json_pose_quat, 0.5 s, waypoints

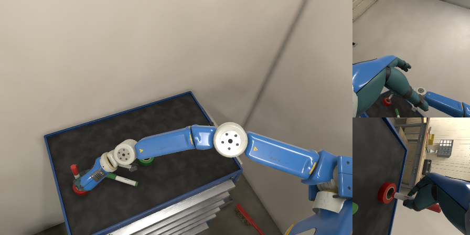R 826 47 82, 75 -1 -66, 1 100 -1, 4, tips 16 34 125, 15 61 126, 6 45 63. L 515 188 292, 25 -97 6, -90 -26 -35, 96, tips 15 12 123, 21 -106 124, 4 -106 125. Camera 417 310 1004, 20 -57 -79, -89 -44 9
{"right": {"position": [0.826, 0.047, 0.082], "rotation": [0.414, 0.002, 0.910, -0.005], "gripper": 0.004, "thumb": [0.016, 0.034, 0.125], "index": [0.015, 0.061, 0.126], "middle": [0.006, 0.045, 0.063]}, "left": {"position": [0.515, 0.188, 0.292], "rotation": [0.336, 0.461, -0.508, 0.646], "gripper": 0.096, "thumb": [0.015, 0.012, 0.123], "index": [0.021, -0.106, 0.124], "middle": [0.004, -0.106, 0.125]}}

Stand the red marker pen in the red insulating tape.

{"right": {"position": [0.824, 0.047, 0.057], "rotation": [0.417, -0.001, 0.909, -0.012], "gripper": 0.000, "thumb": [0.017, 0.041, 0.122], "index": [0.017, 0.052, 0.123]}}
